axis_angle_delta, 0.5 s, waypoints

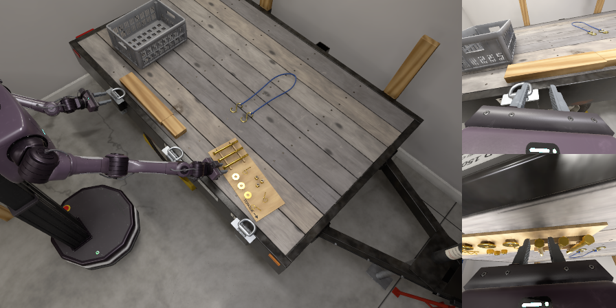R 699 -449 773, 70 -12 -71, 17 99 0, 36. L 481 271 855, 91 -3 -41, -12 -97 -21, 44. Base. Camera 196 -972 2246, 35 33 -88, 74 -68 4

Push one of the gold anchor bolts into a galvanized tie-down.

right position: 0.0 0.0 0.0; gripper: 0.0
left position: 0.0 0.0 0.0
base: 0.0 0.0 0.0
